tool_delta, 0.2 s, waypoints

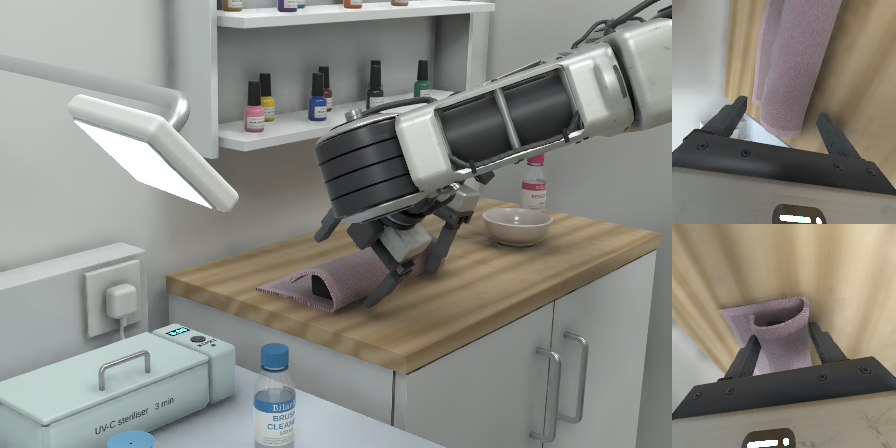R 116 425 1388, -32 95 7, 75 29 -59, 68. L 25 399 1240, -42 75 50, 60 65 -47, 98. Base. Camera 1274, 1 27 96, 100 -2 0

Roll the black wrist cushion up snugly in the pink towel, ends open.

R501496504500500500500 L500501500507500501500 B500500500
